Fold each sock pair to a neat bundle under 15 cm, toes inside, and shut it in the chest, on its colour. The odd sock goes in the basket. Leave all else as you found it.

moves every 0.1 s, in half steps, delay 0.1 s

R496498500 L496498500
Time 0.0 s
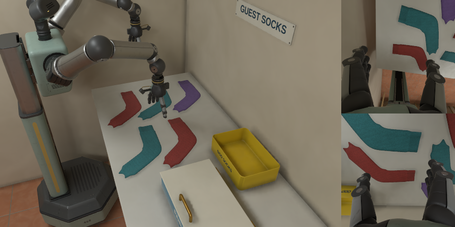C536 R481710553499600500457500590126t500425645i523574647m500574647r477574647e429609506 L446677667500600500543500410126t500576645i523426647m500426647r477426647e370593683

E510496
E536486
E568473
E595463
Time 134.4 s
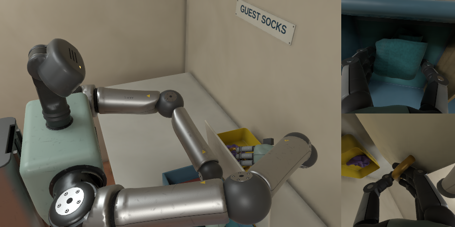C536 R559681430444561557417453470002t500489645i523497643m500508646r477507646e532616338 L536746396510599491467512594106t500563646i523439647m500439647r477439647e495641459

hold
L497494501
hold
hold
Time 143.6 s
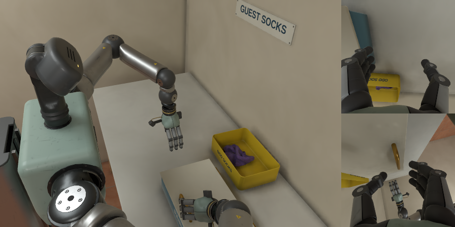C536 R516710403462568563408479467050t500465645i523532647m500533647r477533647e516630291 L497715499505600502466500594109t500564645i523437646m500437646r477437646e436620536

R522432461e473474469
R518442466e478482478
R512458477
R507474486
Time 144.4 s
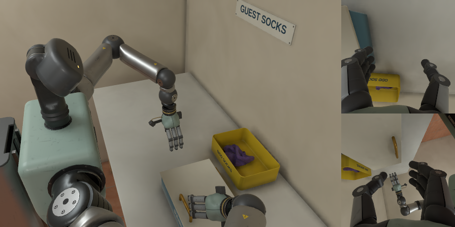C536 R522693392462568563408479467050t500465645i523532647m500533647r477533647e508625283 L498715499505600502466500594109t500564645i523437646m500437646r477437646e436620536

hold
hold
hold
hold
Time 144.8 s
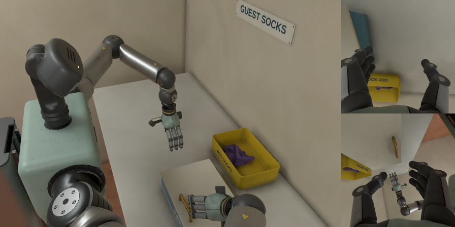C536 R522693393462568562408479467050t500465645i523532647m500533647r477533647e508625283 L498715499505600502466500594109t500564645i523437646m500437646r477437646e436620536

hold
hold
hold
hold
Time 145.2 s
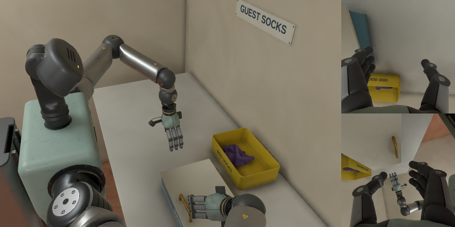C536 R522693393462568562408479467050t500465645i523532647m500533647r477533647e508625283 L498715499505600502466500594109t500564645i523437646m500437646r477437646e436620536

done
